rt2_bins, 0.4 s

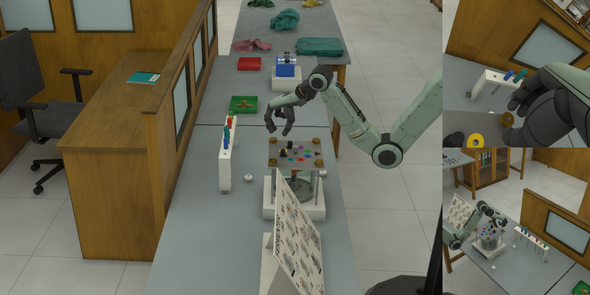R 507 -377 277, 4 -6 -100, 53 -84 7, 29, tips 19 32 149, 31 80 150, 9 80 149, -13 49 80. Base. Camera 1325 1107 1151, -32 -81 -49, -92 39 -3

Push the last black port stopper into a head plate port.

0 143 176 120 128 129 128 191 128 128 128 128 128 128 128 128 128 128 128 128 128 128 128
